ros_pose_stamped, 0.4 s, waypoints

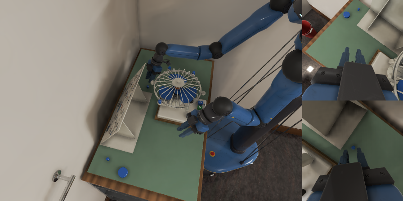R 665 7 901, 26 27 -93, 72 -70 0, 28. L 409 385 1025, 57 29 -77, 45 -89 0, 23. Base. Camera 453 770 1806, 14 -55 -82, -97 -26 0
right_pose: {position: {x: 0.6650, y: 0.0071, z: 0.9008}, orientation: {x: -0.904, y: -0.382, z: -0.175, w: 0.076}}
right_gripper: {position: 0.0278}
left_pose: {position: {x: 0.4095, y: 0.3851, z: 1.0252}, orientation: {x: -0.914, y: -0.219, z: -0.332, w: 0.082}}
left_gripper: {position: 0.0230}
base: {forward: 0.0000, left: 0.0000, turn_left: 0.000}

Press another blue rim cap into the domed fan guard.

right_pose: {position: {x: 0.6785, y: 0.0179, z: 0.8850}, orientation: {x: -0.905, y: -0.380, z: -0.179, w: 0.074}}
left_pose: {position: {x: 0.4096, y: 0.3853, z: 1.0252}, orientation: {x: -0.914, y: -0.217, z: -0.333, w: 0.079}}
base: {forward: -0.0001, left: -0.0003, turn_left: 0.000}
